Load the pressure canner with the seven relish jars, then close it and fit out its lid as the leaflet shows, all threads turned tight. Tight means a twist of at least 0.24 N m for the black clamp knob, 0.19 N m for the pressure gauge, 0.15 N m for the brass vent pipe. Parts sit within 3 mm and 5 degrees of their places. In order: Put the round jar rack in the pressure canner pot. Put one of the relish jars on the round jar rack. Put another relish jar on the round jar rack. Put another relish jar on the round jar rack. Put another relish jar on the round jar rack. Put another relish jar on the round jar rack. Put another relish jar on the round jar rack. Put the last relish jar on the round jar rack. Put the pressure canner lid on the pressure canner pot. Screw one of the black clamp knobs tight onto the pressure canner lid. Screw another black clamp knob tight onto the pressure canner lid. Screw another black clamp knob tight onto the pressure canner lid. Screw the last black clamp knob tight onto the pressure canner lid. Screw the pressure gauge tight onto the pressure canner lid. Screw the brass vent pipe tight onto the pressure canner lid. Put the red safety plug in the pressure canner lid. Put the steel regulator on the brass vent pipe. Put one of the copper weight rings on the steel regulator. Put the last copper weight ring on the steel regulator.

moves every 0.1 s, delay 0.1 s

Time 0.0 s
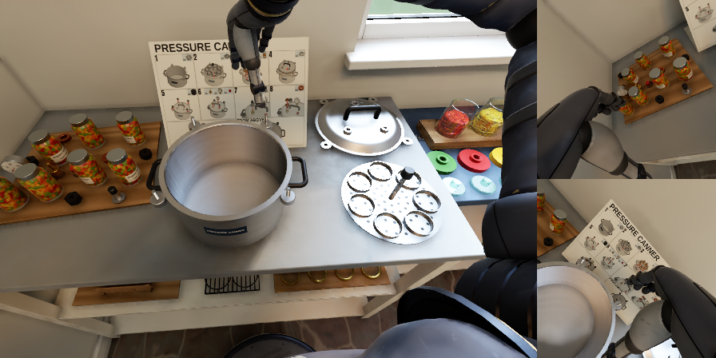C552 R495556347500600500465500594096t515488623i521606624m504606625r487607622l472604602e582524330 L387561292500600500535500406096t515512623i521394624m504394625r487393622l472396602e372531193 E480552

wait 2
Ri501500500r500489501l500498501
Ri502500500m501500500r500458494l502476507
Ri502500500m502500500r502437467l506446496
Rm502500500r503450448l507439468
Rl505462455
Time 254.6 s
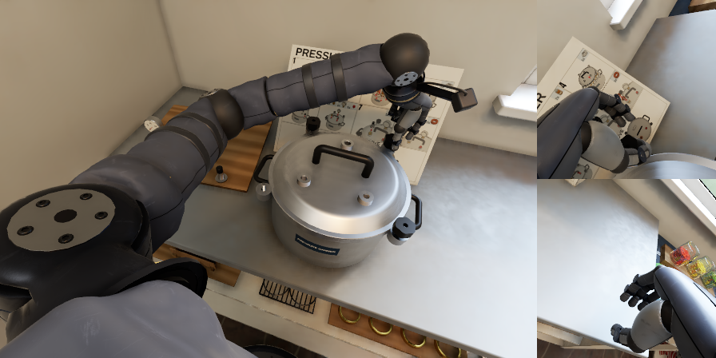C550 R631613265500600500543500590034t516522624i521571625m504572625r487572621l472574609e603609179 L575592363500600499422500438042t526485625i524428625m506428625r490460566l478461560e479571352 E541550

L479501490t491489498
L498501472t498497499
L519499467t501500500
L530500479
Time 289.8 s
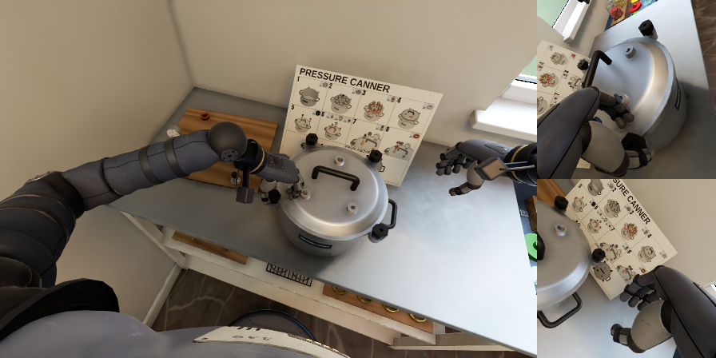C557 R598611326501600501492499600034t516522624i521571625m504572625r487572621l472574609e618606238 L509635333500600500402500482042t519486625i524429625m506429625r490459566l479461559e410595306 E512557

L480502489t496494499m500499500
L492500466t500499500
L509499463i500502500
L522500477t502501501i500507500
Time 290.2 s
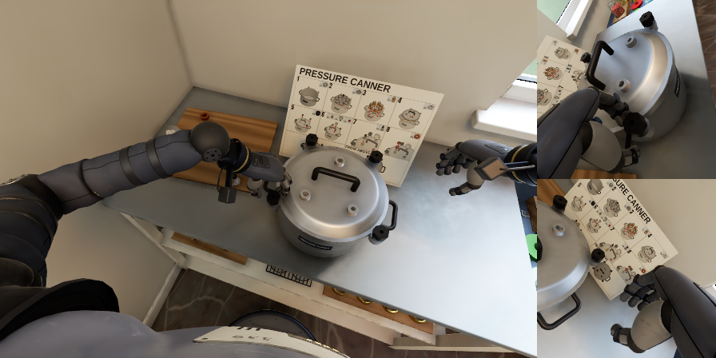C557 R598611325500600500492500600034t516522624i521571625m504572625r487572621l472574609e617606236 L504635326500600501402501482039t514477624i524424625m506422626r490459566l479461559e404595300 E512557

L523500500m500506499
L514500519t501501500i500501500m500502500
L502501528
L493500530m500498501
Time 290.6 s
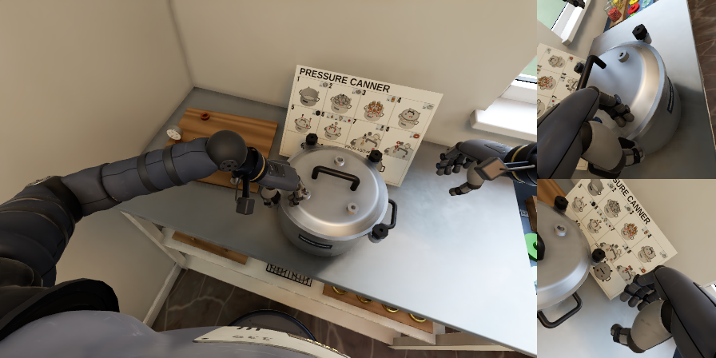C557 R598611325500600500492500600034t516522624i521571625m504572625r487572621l472574609e617606237 L511635326500600500402500482037t519481625i523428626m506430625r490459566l479461559e411597304 E512557

L484501526t490494499i500499500m500495501
L477502513t488488499i500498500e480489495
L481502489t495493499i500499500m500499500
L493500466t499499500
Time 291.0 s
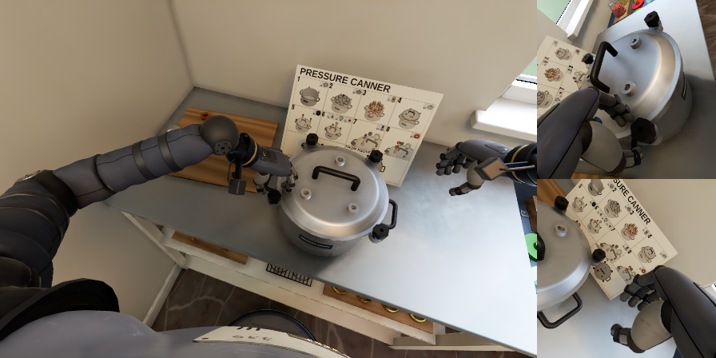C557 R598611325500600500492500600034t516522624i521571625m504572625r487572621l472574609e617606236 L503635333500600500402500482036t514478624i524428625m506427625r490459566l479461559e404593302 E512557

L509499463t502501500
L521500477i500507499
L523500500i500502500m500506499
L514500519m500502499
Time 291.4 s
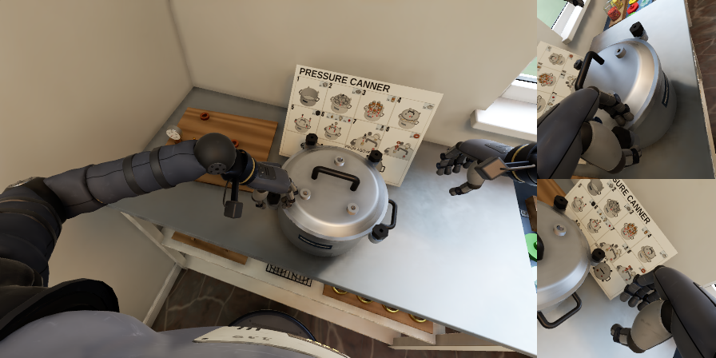C557 R598611325500600500492500600034t516522624i521571625m504572625r487572621l472574609e617606237 L507635323500600501402500482036t515478624i523427625m506426626r490459566l479461559e407596302 E512557

L502501528m500501500
L493500531t496498500m500498501
L491501528m500496502
L497502519t488489499i500498500
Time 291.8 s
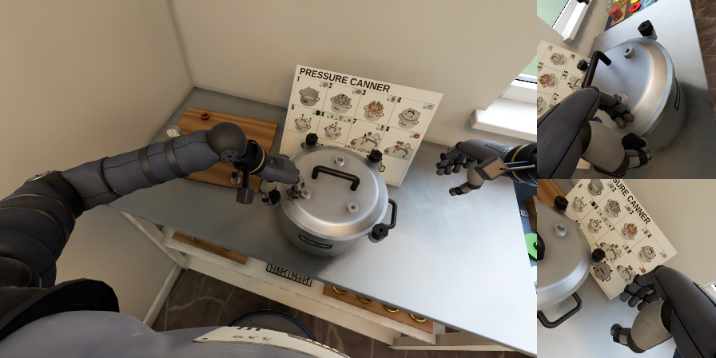C557 R598611326501600501492499600034t516522624i521571625m504572625r487572621l472574609e618606238 L509635333500600500402500482043t521487625i524429625m506429625r490459566l479461559e410595307 E512557

Lt494492499m500499500
Lt499498500
Lt502501500i501494501
L493501496i501493501
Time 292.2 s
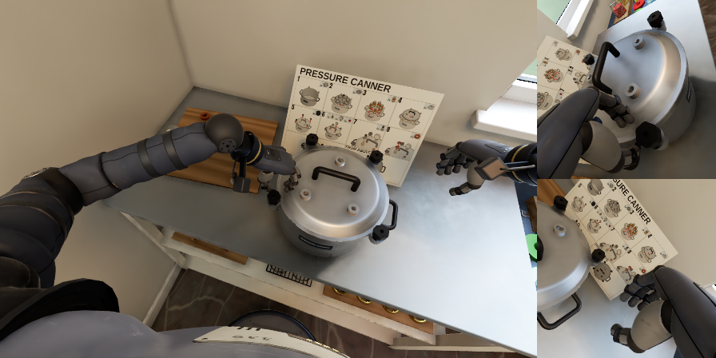C557 R598611325500600500492500600034t516522624i521571625m504572625r487572621l472574609e617606237 L508635335500600500402500482032t513477624i523432624m506429625r490459566l479461559e410595306 E512557

L481501493i501493501m500498500
L480501483i501495501m500499500
L492500467i500501500
L509501465i500504500m500501500
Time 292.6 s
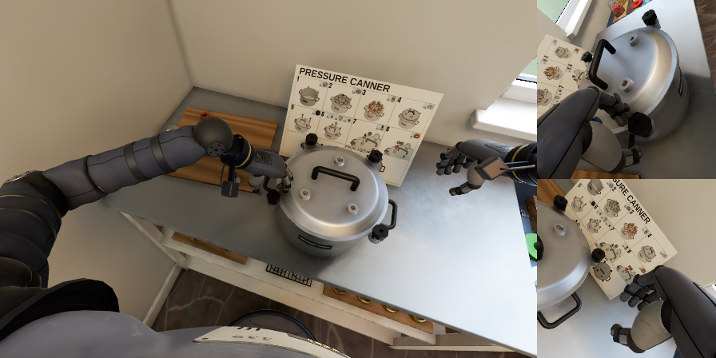C557 R598611325500600500492500600034t516522624i521571625m504572625r487572621l472574609e617606236 L503635330500600501402500482040t515478624i524420626m506427625r490459566l479461559e403594301 E512557

L522501478i499508499
L523500500m501507499
L514500518i500501500m500501500
L502501528
